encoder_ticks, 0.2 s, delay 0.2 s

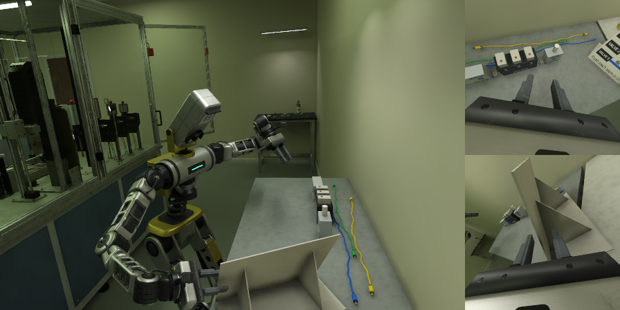R joints 27 60 -10 66 -51 79 -48, 507 -401 139, 47 83 -29, 66 -56 -50, 36. L joints 82 69 -43 128 -99 96 46, 421 268 301, 63 -9 -77, -14 -99 0, 36. Torso joints 402. Base. Camera 955 -967 704, -54 80 -27, 84 54 -7
2358,2731,1936,2800,1463,2945,1504,36,2976,2834,1558,3504,926,3142,2567,36,402,0,0,2048

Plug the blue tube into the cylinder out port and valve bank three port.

2336,2828,1982,2849,1503,2962,1569,36,2976,2833,1558,3504,926,3143,2567,36,402,0,0,2048
